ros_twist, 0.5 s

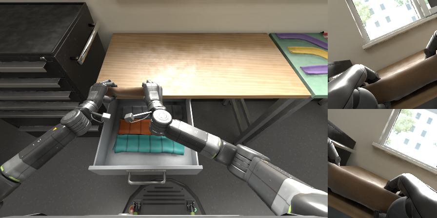R 536 87 808, 61 30 -73, 77 0 64, 20, tips 15 31 123, 21 66 125, 4 66 125, -13 63 122, -28 65 110. L 536 225 809, 61 -31 -73, -77 0 -64, 17, tips 15 -32 123, 21 -63 125, 4 -65 124, -12 -61 122, -28 -63 109. Base. Head 0 52. Camera 107 2 1322, 55 0 -84, 0 -100 0

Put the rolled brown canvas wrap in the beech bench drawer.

right_twist: {linear: {x: 0.001, y: 0.000, z: 0.008}, angular: {x: 0.00, y: 0.00, z: 0.00}}
right_gripper: {position: 0.005}
right_thumb: {thumb_x: 0.000, thumb_y: 0.000, thumb_z: 0.000}
right_index: {index_x: 0.001, index_y: -0.004, index_z: -0.001}
right_middle: {middle_x: 0.000, middle_y: 0.000, middle_z: 0.000}
right_ring: {ring_x: 0.000, ring_y: 0.000, ring_z: 0.000}
right_little: {little_x: 0.000, little_y: -0.002, little_z: -0.002}
left_twist: {linear: {x: 0.002, y: -0.001, z: 0.007}, angular: {x: 0.00, y: 0.00, z: 0.00}}
left_gripper: {position: 0.002}
left_thumb: {thumb_x: 0.000, thumb_y: 0.000, thumb_z: 0.000}
left_index: {index_x: 0.000, index_y: 0.000, index_z: 0.000}
left_middle: {middle_x: 0.000, middle_y: 0.000, middle_z: 0.000}
left_ring: {ring_x: 0.000, ring_y: 0.000, ring_z: 0.000}
left_little: {little_x: 0.000, little_y: 0.000, little_z: 0.000}
cmd_vel: {linear: {x: 0.000, y: 0.000}, angular: {z: 0.000}}
head: {pan: 0.00, tilt: 0.00}
